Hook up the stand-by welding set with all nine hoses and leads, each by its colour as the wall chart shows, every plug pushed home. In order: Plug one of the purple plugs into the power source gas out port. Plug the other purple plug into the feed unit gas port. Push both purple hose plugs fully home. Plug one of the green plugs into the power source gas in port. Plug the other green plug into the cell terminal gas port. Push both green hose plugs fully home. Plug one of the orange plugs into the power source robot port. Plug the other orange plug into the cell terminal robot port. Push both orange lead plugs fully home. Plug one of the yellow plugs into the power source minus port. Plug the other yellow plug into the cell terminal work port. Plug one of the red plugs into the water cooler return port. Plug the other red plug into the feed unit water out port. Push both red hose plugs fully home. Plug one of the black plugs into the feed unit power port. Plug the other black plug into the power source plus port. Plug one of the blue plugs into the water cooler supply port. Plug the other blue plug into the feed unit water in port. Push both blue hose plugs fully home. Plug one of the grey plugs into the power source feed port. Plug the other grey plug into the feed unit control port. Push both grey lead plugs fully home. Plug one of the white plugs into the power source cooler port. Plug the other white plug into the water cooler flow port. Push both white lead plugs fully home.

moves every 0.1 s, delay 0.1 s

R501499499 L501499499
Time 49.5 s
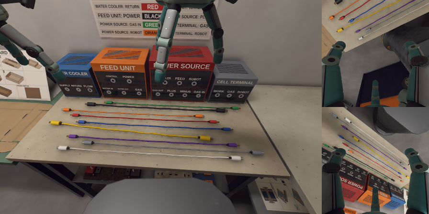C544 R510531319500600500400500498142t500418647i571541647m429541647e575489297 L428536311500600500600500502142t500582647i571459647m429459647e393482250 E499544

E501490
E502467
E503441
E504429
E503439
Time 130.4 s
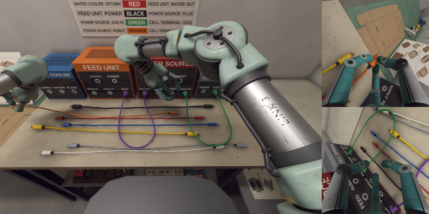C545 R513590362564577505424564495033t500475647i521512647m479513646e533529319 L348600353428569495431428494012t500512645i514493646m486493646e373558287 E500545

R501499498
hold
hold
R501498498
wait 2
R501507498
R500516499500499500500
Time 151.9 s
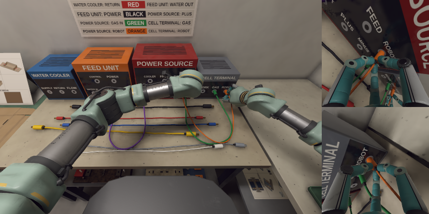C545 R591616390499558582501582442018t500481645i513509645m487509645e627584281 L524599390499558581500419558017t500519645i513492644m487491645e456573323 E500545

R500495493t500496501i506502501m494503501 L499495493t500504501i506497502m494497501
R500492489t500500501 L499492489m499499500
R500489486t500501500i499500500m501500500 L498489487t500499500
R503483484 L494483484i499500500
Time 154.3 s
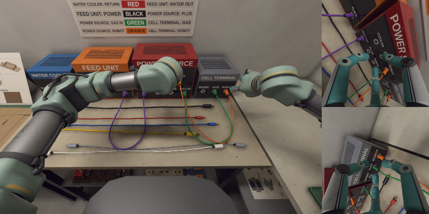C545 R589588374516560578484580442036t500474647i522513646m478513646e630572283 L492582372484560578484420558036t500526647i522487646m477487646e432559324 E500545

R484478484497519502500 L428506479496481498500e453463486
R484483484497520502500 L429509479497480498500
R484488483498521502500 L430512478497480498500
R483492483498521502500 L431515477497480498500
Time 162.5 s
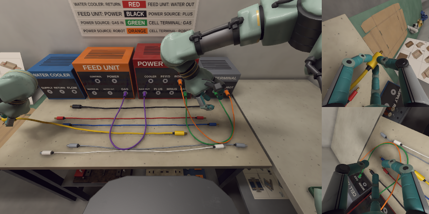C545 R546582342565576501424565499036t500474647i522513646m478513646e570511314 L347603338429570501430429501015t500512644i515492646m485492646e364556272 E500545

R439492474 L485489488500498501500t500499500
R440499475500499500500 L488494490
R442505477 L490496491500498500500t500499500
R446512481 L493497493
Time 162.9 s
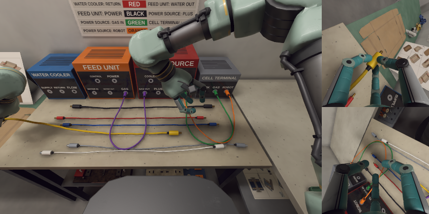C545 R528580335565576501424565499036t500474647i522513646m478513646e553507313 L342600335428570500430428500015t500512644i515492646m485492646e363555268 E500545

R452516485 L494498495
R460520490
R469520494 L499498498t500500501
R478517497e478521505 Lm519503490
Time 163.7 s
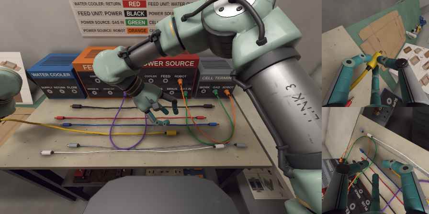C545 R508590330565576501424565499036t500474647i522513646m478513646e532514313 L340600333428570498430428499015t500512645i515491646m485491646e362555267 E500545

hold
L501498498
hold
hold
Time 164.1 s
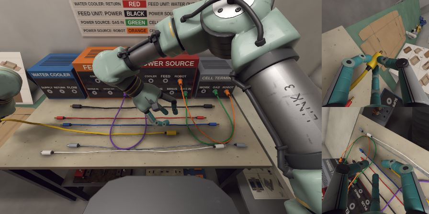C545 R508590330565576501424565499036t500474647i522513646m478513646e532514313 L340600333428570498430428499016t500513644i515491646m485491646e362555267 E500545

hold
R501507500
R500516501
R499529502
R499537502 Li480504490
R499544502500499501500
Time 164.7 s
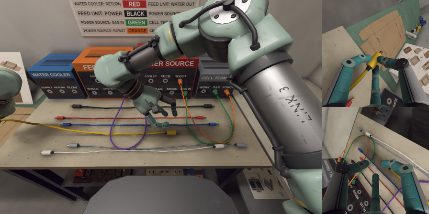C545 R507593331565576501424565499036t500474647i522513646m478513646e531517315 L340600333428570498430428499016t500513644i515491646m485491646e362555267 E500545

R499547502
R500545501
R500539501
R500529500
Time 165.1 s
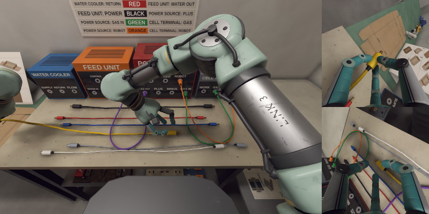C545 R507609332564577501424564498036t500474647i522513646m478513646e529530319 L340600333428570498430428499016t500513644i515491646m485492646e362555266 E500545

R500520500
R501511499
hold
hold
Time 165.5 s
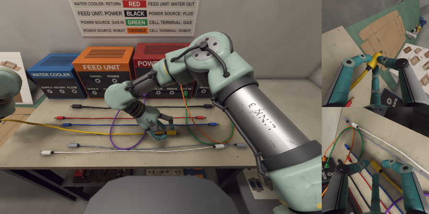C545 R507616332564577501423564498036t500474647i522513646m478513646e529535320 L340600333428570498430428499016t500513644i515491646m485492646e362555266 E500545

hold
hold
R504503504t500502499i498499499m502499499
R507509508t500506498i493496497m507495497
R512516514501501500500t500502499i498499499m502499499
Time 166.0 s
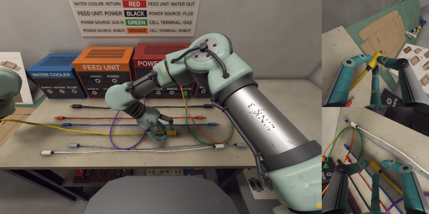C545 R507617333564577502423564498034t500475646i522512646m479513646e529536320 L340600333428570498430428499016t500513644i515491646m485492646e362555266 E500545

R514521516t500505499i493496498m506496498e508526507
R513523515t500499501i502501502m498501502e507529507
R510523511500501500500t500502500i497499500m503498500
R506519506t500497501i503502502m497502502
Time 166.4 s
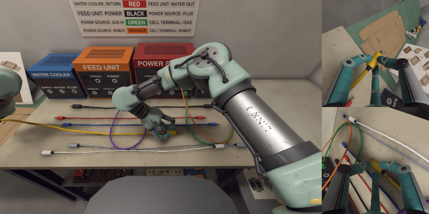C545 R510623338564577501423564499025t500479646i517510645m482510645e532543322 L340600333428570498430428499016t500513644i515491646m485492646e362554266 E500545

R503514502t500499501m498501501
hold
R501503499t500503501i497498501m503498501
R501502499t500505500
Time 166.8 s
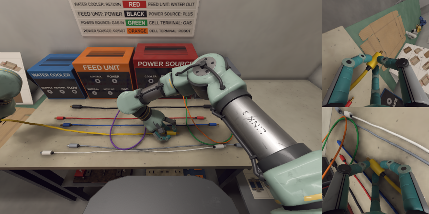C545 R511628339564577501423564499028t500477646i519510646m481510646e532546322 L340600333428570498430428499016t500513644i515491646m485492646e362555266 E500545

R502502499t500505500i496499500m504499500
Rt500501500i499501500m501501500
Rt500506498i492498497m507498497
Rt500510495i487495494m513495494
Rt500514493i482492491m517492491
Ri483493491
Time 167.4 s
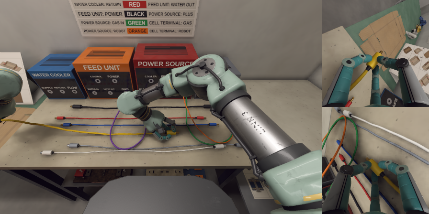C545 R511628339565576501424565499019t500482646i516507646m485507646e532547323 L340600333428570498430428499016t500513644i515491646m485492646e362555267 E500545

hold
R500498498500500499500
R500495498500500498500t500511495e494504499
R499492498500500496500e491505498
R498489498500500495500e489503497
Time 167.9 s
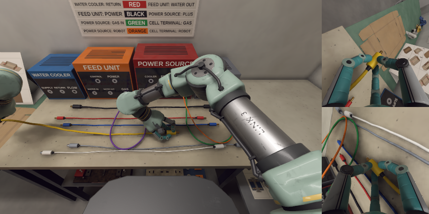C545 R511627339566575501425566499016t500485644i516507646m484507646e531547322 L340600333428570498430428499016t500513644i515491646m485492646e362555267 E500545

R498487499501500494500t500506498i483493491m517493491e485501496
R497486499501500494500
R498489499501500495500
R500493499500500497500i482493490
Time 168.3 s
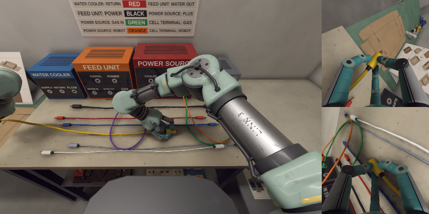C545 R510624339570571501429570500016t500486645i516507646m485507646e527546321 L340600333428570498430428499016t500513644i515491646m485492646e362555266 E500545

R501496499m518494490
hold
hold
R501496498
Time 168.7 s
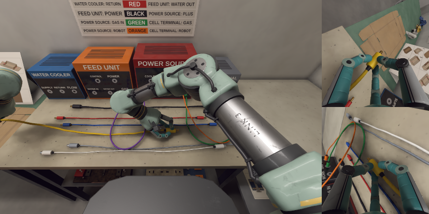C545 R510623339572570501430572500016t500486645i516507646m485507646e526546321 L340600333428570498430428499016t500513644i515491646m485492646e362555266 E500545

R501487498500499500500i481494490 L502498499501501500500
R500476498 L502498499501502500500
R500464499501497500500t500505498i481495490m519495491 L502497498501503500500
R500455498501497501500 L503497497501503500500
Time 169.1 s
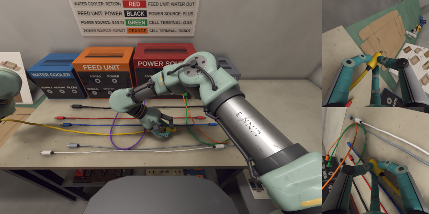C545 R510620339572570502430572499016t500486645i515507646m485507646e526543320 L340600333428570499430428500016t500513644i515491646m485491646e362555266 E500545

R500448497501495501500 L503495494501504500500
R500445495500495501500m519495490 L504493489501505500500
R499448493500493500500t500504498e504462490 L504489481501507499500
R498454490501493500500i481495490 L505485473501508499500
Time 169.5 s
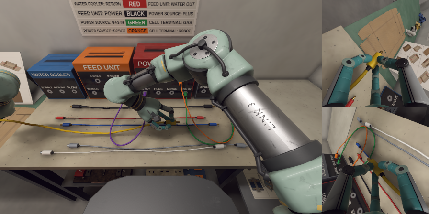C545 R509604338571570506430571496016t500487644i515508646m485508646e528527317 L340599332428570503430428502016t500513644i515491646m485491646e361554262 E500545

R498465487501491500500 L506481464501509499500
R499475486502490501500m519495490 L509478459501510499500
R501484485501489501500 L515476460502511499500
R504491487501488501500t500503499 L522475465502512499500
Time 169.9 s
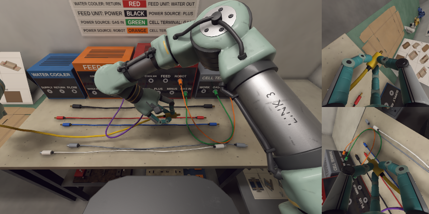C545 R509594336570570512430571491016t500487644i515508646m485508646e529521316 L342595324430570510430429507016t500513644i515491646m485492646e358553252 E500545

R508493490501487501500 L532477477502514499500
R511493493502486502500i481495490m519496490 L540480490502514499500
R515491497502485502500 L550484506502515499500
R518488500502484502500t500502499 L557487520502515499500
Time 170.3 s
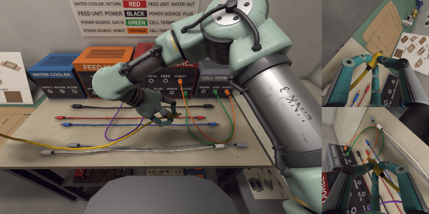C545 R510592333567571522431571483016t500487645i515508646m485508646e533517316 L350588316432570521431429515016t500513644i515491646m485492646e357553242 E500545

R521486502502484501500 L564489530502516499500
R522485504502484501500e535497505 L567491536502517499500e510492552
R523485505502484502500m520496490 L569491537503517499500
R523485505502483502500i480496490 L569492537503517499500
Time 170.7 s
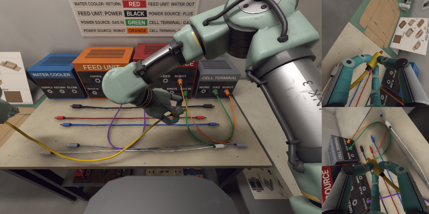C545 R515588334561571535434570473016t500487644i515508646m485508646e542515316 L367585324438570534434429525016t500513644i515491646m485491646e358552252 E500545

R523484505502483502500 L570491536503517499500
R523484505502483501500t500501500 L570492535502517499500
R523484506503484501500 L570492533503517499500
R523484506503484501500 L570492531502517498500
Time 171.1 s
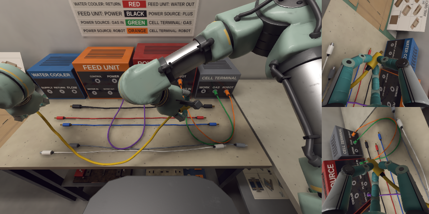C545 R522584336552572546438569463016t500487644i515508646m485509646e555514317 L388583336445570546439429534016t500513644i515491646m485491646e363549269 E500545

R523485507502484502500m520496489 L570493530503517498500
R524485509502484501500 L570492528503517498500
R524485511502484501500e553522500 L570492524503517499500
R524486512502484501500t500501500e554528499 L571492520503516499500
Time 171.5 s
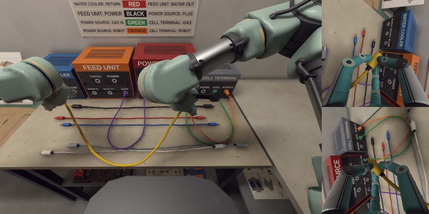C545 R529580339541571557445569453016t500486645i515508646m485509646e572517316 L412581347457569558445429544016t500513644i515491646m485491646e374546288 E500545

R524488514502484502500e555535498 L572492515502516499500
R525490515502484502500e555534494 L573492510502516499500
R525491516503484502500i479496489e554536491 L574492505502516499500
R526493517503484501500e553541489 L575492501503516499500
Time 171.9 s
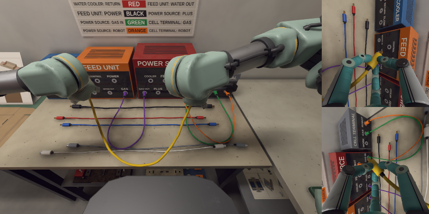C545 R534577343531571564452569446016t500486645i515508646m485509646e585524316 L430579352466568565452428550016t500513644i515491646m485492646e382544298 E500545

R526494517503485501500 L576492498503516498500
R526495518502485501500 L577492496503516498500
R526495517502485501500 L577492496502516498500e554497532
R526495516502485501500 L577492496502515499500e555500531
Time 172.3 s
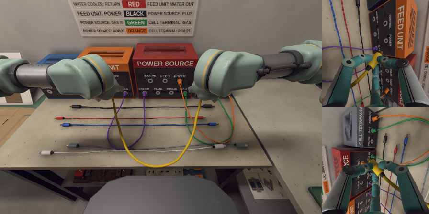C545 R541575349518570569460570441016t500486645i515508646m485509646e600536312 L453578353479566572460427555016t500513644i515491646m485492646e396541309 E500545

R526495514503485501500 L576492497502515499500
R526495512503485501500 L576492497502515499500
R526495510503485501500 L576492497503516498500
R526495509503485501500 L575492497503515498500e555514519
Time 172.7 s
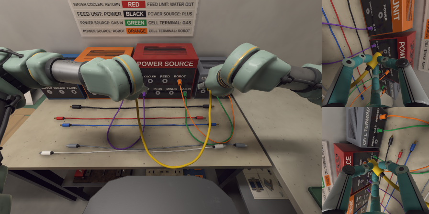C545 R549574355504568573470571436016t500486645i515508646m485509646e614555304 L480576353493565576469426560016t500513644i515491646m485492646e417540319 E500545

R524497509502486501500 L572495499503515498500e553522516
R522501510502487501500 L567498502502514499500e551527513
R519506512502488501500 L558505506502512499500e543534510
R515513514502490501500 L548512511501510499500e535541508
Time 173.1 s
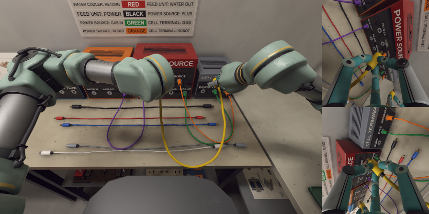C545 R555573358494567574478571433016t500486645i515508646m485509646e620562297 L500574353504563578477425562016t500513644i515491646m485492646e429543323 E500545

R511520516502492500500 L536521516501508499500
R507527518501495500500e500534490 L525528521501506499500
R504535521501497500500e495537493 L515536525
R501540523e493536495 L507542529
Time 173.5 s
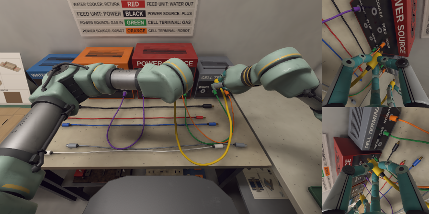C545 R560579363486566574484572433016t500486645i515508646m485509646e624570292 L513579358511562577482425563016t500513644i515491646m485492646e439555325 E500545

R500544525e491535496 L502547531
R499545526e488534498 L500549532
R499546526 L499549532
R499546526 L498548532
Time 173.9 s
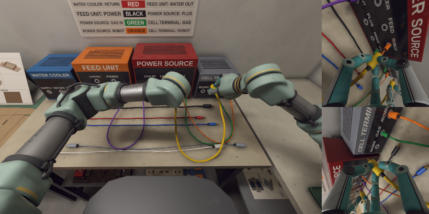C545 R560594372485566574484572433016t500486645i515508646m485509646e621583290 L516595369513562577483425564016t500513644i515491646m485492646e439573323 E500545

R499544525 L498545531i480505489
R499540523 L498542529
R499534520 L499536524
R499528516 L499529520t500492496i484509492m516509492
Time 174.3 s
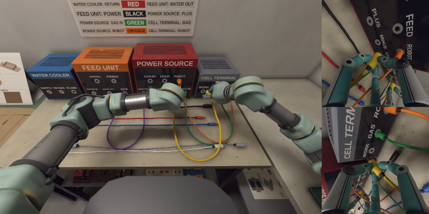C545 R560607380485566574484572433016t500486645i515508646m485509646e617591290 L515609379513562577483424563016t500513644i515492646m485492646e439581321 E500545

R498520512 L499522514
R499514508 L499514510
L499508505
Rm520496490 Li483507491
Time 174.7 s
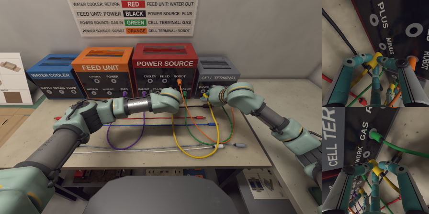C545 R560615384485565574484572433016t500486645i515508646m485509646e615594290 L515617383513562577483424563015t500512644i516493646m485493646e440583320 E500545

hold
hold
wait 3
R497498499 L497499499
hold
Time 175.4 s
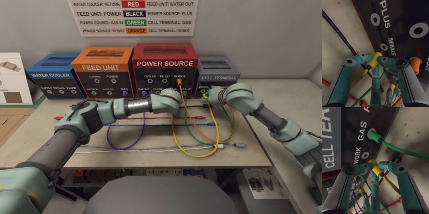C545 R560615384485565574484573433016t500486645i515508646m485509646e615594290 L515618384513562577483424563015t500512644i516493646m485493646e440583320 E500545

R497497499
L498498499
hold
R499498499
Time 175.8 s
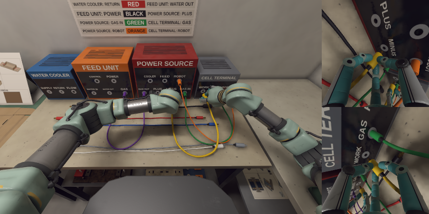C545 R560615384485565574484573433016t500486645i515508646m485509646e614594290 L515618384513562577483424563015t500512644i516493646m485493646e439583320 E500545

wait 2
R499498502 L499498501
R499499505499500500500 L499498504499499500500
R499499509499501500500 L499498507498498500500
R499499511 L499498509
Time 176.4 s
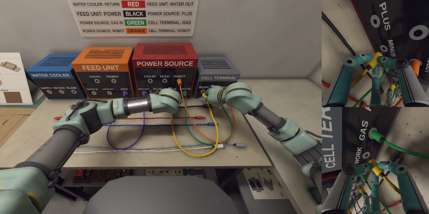C545 R560615385485566574484572433016t500486645i515508646m485509646e614594291 L515618385513562577483425563015t500512644i516493646m485493646e439583320 E500545

R499499511499501500500 L498498510
R499498510 L498498510499499500500
R499498508 L499498508
R499498506 L499498506
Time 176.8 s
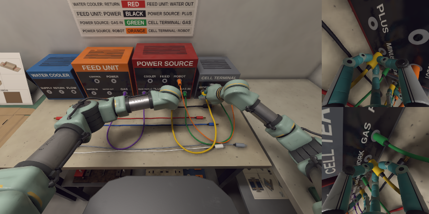C545 R560615389486566573483571432016t500486645i515508646m485509646e612594293 L514618388511564576482426564015t500512644i516493646m485493646e441582320 E500545

R499498503
L499498502
hold
hold
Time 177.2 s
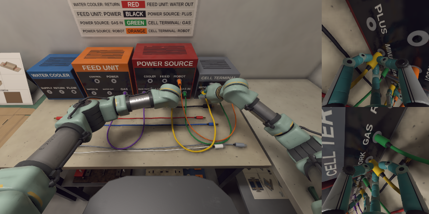C545 R560615390486567573483571432016t500487645i516509646m485509646e611593295 L515618390511564576482426565014t500512644i516493646m485493646e441581321 E500545

hold
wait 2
R499499503t500502499i474492485m524493486 L499499502t500491496i481510489m519509489
R499499504t500507497i470490480m528490482 L499499504t500487493i476512485m523512485
R499498506i469489479m529489481 L499498506i475513484m524513484
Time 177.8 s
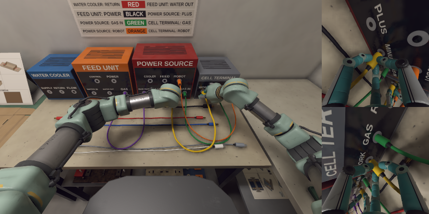C545 R560615391486567573483571432016t500487645i515509646m485509646e611593295 L515618390511564576482426565014t500511644i516493646m485492646e442581321 E500545

R499498506i470490481 L499499507
R499499507i471491482m528491483 L499499507
R499499507t500505497 L499499507
R499499509 L499499509
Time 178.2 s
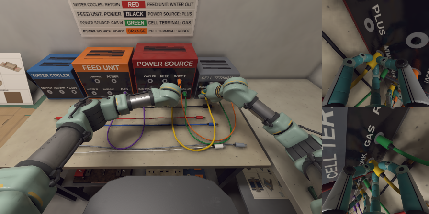C545 R560615392486567573483571432015t500488644i515509646m485510646e610593296 L515617392511564576482426565013t500511643i516493646m485493646e442581322 E500545

R499499510t500504498m528490482 L498499511
R499499512i471491481 L498499512
R499499512t500503499 L498500512
Ri470490481 L498500512
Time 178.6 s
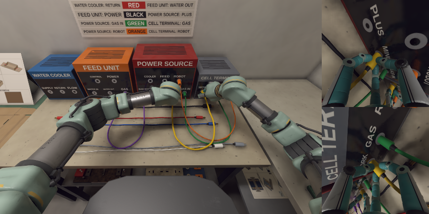C544 R560615395486567573484571432015t500489643i515510646m486510646e609593298 L515617394511564576482426565012t500508642i516493646m486492646e443580323 E500545

R499499509t500502499 Lt500492496i474514483m525513484
Rt500511493i476485485m523484485 Lt500492495i475512484m523513485
hold
hold
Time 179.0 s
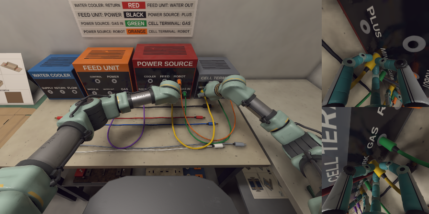C544 R560615396486567573484571432014t500491642i516509645m485510645e609593299 L515617395511564576482426565011t500507641i516493646m486493645e444580323 E500545

R499500501t500508495 L499501502
R499501495t500505497i481490489m518490489 L499501499t500494497i481510489m518510490
R499501494t500502499i493496497m507497497 L499501498t500498499i493503497m507503497
R499500494t500500499i500501500m500501500 L498501498t500501500i500499500m500499500
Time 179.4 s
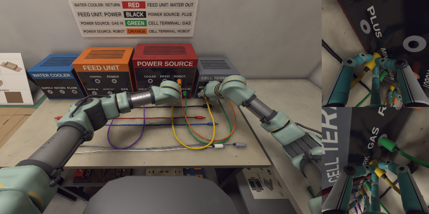C545 R560615394486566573483572432013t500491642i516507645m485507645e609593297 L515617394511564576482426565012t500508642i516493646m485493646e443580322 E500545

Rt500499500i501502500m498502500 L498500497t500502500i501499500m498499500
R499499494t500498500i502503500m498503500 L498500496t500503500i502498500m497498500
R499498494t500497500i503504500m497503500e499504499 L499499495t500504500i503498500m497498500
R499496493t500490502i505505500m495505500 L499497494t500513503i506495500m494495500
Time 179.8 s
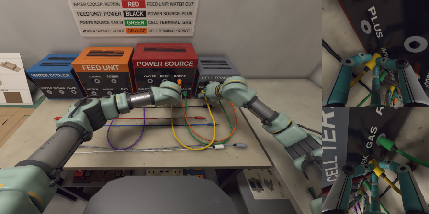C545 R560615392486566573483571432020t500488642i519510646m482510646e610593295 L515618393511564576482426565018t500511641i519491646m482491646e443580321 E500545

R500492491t500486504i504503501m495503501 L498493491t500516504i504496500
R501488489m497502501 L496489488t500512504m497497501
R506482486t500494503 L492482485
R510476484 L489477483
